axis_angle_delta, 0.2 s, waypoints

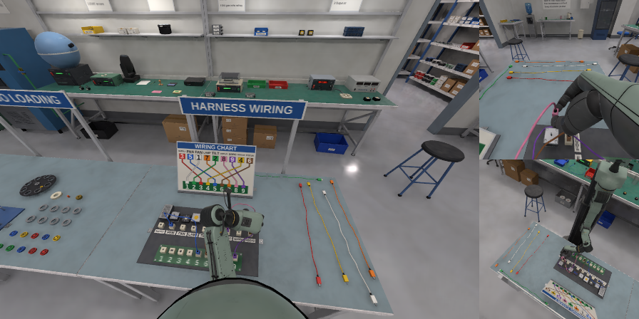R 508 -115 947, 53 -21 -82, -41 -91 -3, 2, tips 18 41 148, 21 72 150, 8 54 77, -14 52 68. Base. Head -6 42. Camera 113 -8 1661, 74 -7 -67, -10 -100 0

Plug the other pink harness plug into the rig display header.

position: -0.1 5.5 0.0; rotation: 0.00 0.01 1.00 7.4; gripper: 0.0; thumb: 0.1 0.7 -0.2; index: 0.1 -0.7 -0.2; middle: 0.0 0.0 0.0; ring: 0.0 -0.1 0.0
base: 0.0 0.0 -0.1
head: -1.0 0.0
